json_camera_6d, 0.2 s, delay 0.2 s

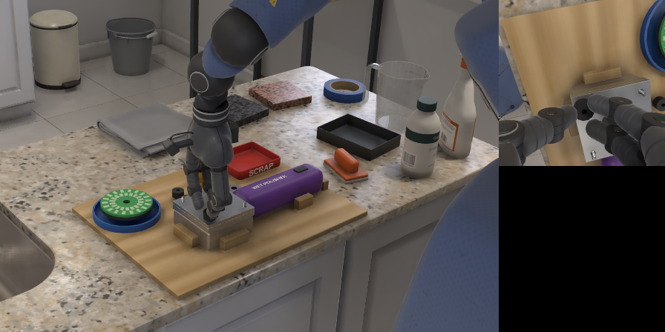R -71 65 1486, -4 81 58, -42 -54 73, 9, tips 0 -16 177, 15 15 178, -15 16 178. Base. Camera 1784, 4 -88 -47
{"arm": {"position": [-0.071, 0.065, 1.486], "rotation": [-0.907, 0.216, -0.361, -0.419, -0.539, 0.731], "gripper": 0.009, "thumb": [0.000, -0.016, 0.177], "index": [0.015, 0.015, 0.178], "middle": [-0.015, 0.016, 0.178]}, "base": [0.000, 0.000, 0.000]}

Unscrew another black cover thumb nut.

{"arm": {"position": [-0.073, 0.065, 1.483], "rotation": [-0.920, -0.255, 0.296, 0.389, -0.530, 0.753], "gripper": 0.010, "thumb": [0.000, -0.017, 0.177], "index": [0.015, 0.015, 0.178], "middle": [-0.015, 0.016, 0.178]}, "base": [0.000, 0.000, 0.000]}
